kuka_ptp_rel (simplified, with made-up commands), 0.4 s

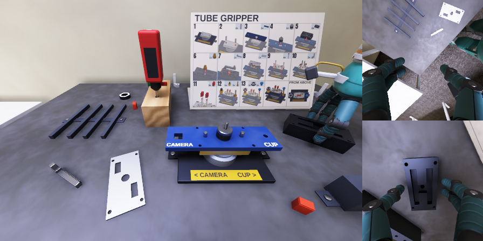R joints 55 74 -57 104 81 -81 79, 427 -343 35, -1 -1 -100, 79 -61 0, 75, tips 0 -47 146, 12 46 147, -12 45 147. L joints 142 98 -122 124 -65 85 -101, 330 327 276, 0 -1 -100, -82 -57 0, 72, tips 0 45 145, 12 -44 147, -12 -43 147. Torso joints 484. Base. Head 0 38. Camera 195 0 233, 79 0 -61, 0 -100 0

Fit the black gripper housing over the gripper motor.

R: PTP_REL {A1 -0.32, A2 -0.32, A3 -0.21, A4 -0.33, A5 -0.40, A6 0.41, A7 -0.09}
R: GRIP(66.1)
R: SET_thumb({thumb_x 0.0, thumb_y 7.6, thumb_z 0.1})
R: SET_index({index_x 0.0, index_y -7.7, index_z 0.1})
R: SET_middle({middle_x 0.0, middle_y -6.9, middle_z 0.1})
L: GRIP(72.2)
